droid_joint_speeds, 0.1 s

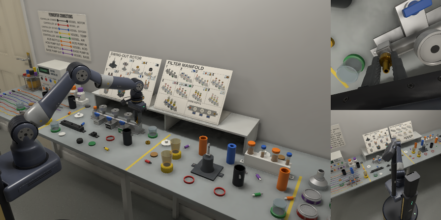R joints 22 58 49 0 73 167, 620 -228 79, -1 0 -100, 16 99 0, 22. Torso joints 511. Base. Camera -536 -1184 853, 75 50 -43, 54 -84 -1

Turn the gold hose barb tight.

[0.00, 0.00, 0.00, 0.00, 0.00, 0.00, 0.89, 0.000, 0.000, 0.000, 0.00]
